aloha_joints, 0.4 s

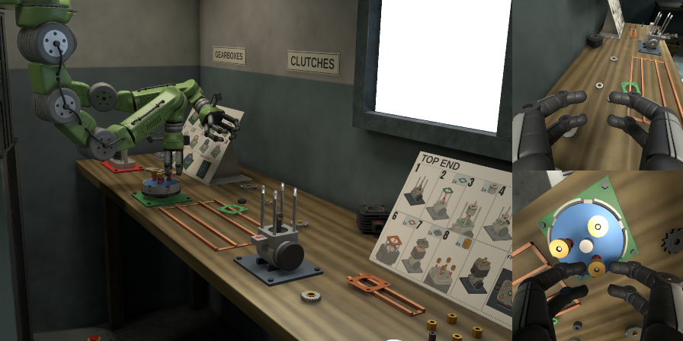R joints -33 6 26 85 110 159 63, 439 38 79, 0 0 -100, 17 98 0, 28, tips 18 -22 131, 18 22 130, -18 22 131, -18 -21 130. L joints 6 -13 82 30 77 -86 48, 633 63 200, 45 -71 -54, -84 -54 0, 28, tips 18 22 130, 18 -22 130, -18 -22 131, -18 22 130. Torso joints 729. Base. Camera 270 -1861 548, 23 95 -23, 97 -23 1
[0.097, -0.227, 1.436, 0.517, 1.344, -1.509, 0.840, 0.22, 0.018, 0.022, 0.130, 0.018, -0.022, 0.130, -0.018, -0.022, 0.131, -0.018, 0.022, 0.130, -0.580, 0.111, 0.449, 1.481, 1.926, 2.780, 1.107, 0.22, 0.018, -0.022, 0.131, 0.018, 0.022, 0.130, -0.018, 0.022, 0.131, -0.018, -0.021, 0.130, 0.729, 0.000, 0.000, 0.000]

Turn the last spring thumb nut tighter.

[0.075, -0.281, 1.457, 0.579, 1.292, -1.536, 0.736, 0.22, 0.018, 0.023, 0.130, 0.018, -0.022, 0.130, -0.018, -0.022, 0.131, -0.018, 0.021, 0.130, -0.560, -0.090, 0.947, 1.216, 1.766, 2.882, 0.824, 0.22, 0.019, -0.023, 0.131, 0.018, 0.022, 0.130, -0.018, 0.022, 0.131, -0.018, -0.021, 0.130, 0.729, 0.000, 0.000, 0.000]
